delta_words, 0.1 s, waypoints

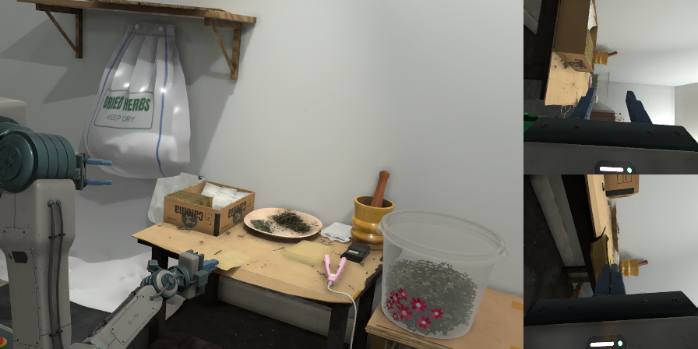R -77 609 1279, 55 6 83, 3 -100 5, 2. L -438 455 1543, 100 -1 7, -1 -100 0, 50. Camera 623, 2 26 97, 100 -9 0

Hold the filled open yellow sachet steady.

R left 5 up 34 away 5 tipaway 0 close 1 L right 0 tipaway 0
